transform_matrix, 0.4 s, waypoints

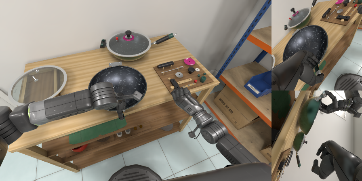R 416 -298 126, 95 -28 -11, 30 89 33, 6, tips 18 32 107, 18 62 108, 7 43 74, -10 40 66, -21 38 60. L 367 -4 90, -23 -6 -97, -96 17 22, 43, tips 15 -17 125, 21 -77 125, 4 -72 126, -12 -72 122, -27 -71 109. Base. Head -10 52. Camera 64 -14 631, 60 -11 -79, -17 -98 0
right matrix: -0.003 0.299 0.954 0.416 0.351 0.894 -0.279 -0.298 -0.937 0.334 -0.108 0.126; gripper: 0.006; thumb: 0.018 0.032 0.107; index: 0.018 0.062 0.108; middle: 0.007 0.043 0.074; ring: -0.010 0.040 0.066; little: -0.021 0.038 0.060
left matrix: -0.150 -0.962 -0.230 0.367 -0.984 0.169 -0.065 -0.004 0.101 0.216 -0.971 0.090; gripper: 0.043; thumb: 0.015 -0.017 0.125; index: 0.021 -0.077 0.125; middle: 0.004 -0.072 0.126; ring: -0.012 -0.072 0.122; little: -0.027 -0.071 0.109
base: 0.000 0.000 0.000
head: -0.174 0.909

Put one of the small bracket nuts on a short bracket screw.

right matrix: -0.369 0.483 0.794 0.445 0.538 0.808 -0.242 -0.323 -0.758 0.338 -0.558 0.116; gripper: 0.007; thumb: 0.018 0.032 0.106; little: -0.021 0.039 0.060
left matrix: -0.152 -0.961 -0.232 0.367 -0.983 0.171 -0.066 -0.004 0.103 0.218 -0.970 0.089; gripper: 0.028; thumb: 0.015 -0.029 0.123; index: 0.021 -0.072 0.125; middle: 0.004 -0.068 0.125; ring: -0.012 -0.070 0.122
